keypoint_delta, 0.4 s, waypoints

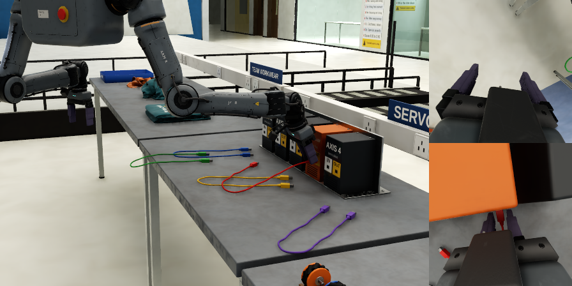R 319 501 1679, 40 91 14, 32 0 -95, 28. L -546 465 2098, 0 100 0, 82 0 -57, 94. Base. Camera 587, 0 26 97, 100 0 0

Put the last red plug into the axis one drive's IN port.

R476477510492499510503499502 L500500500 B500500500
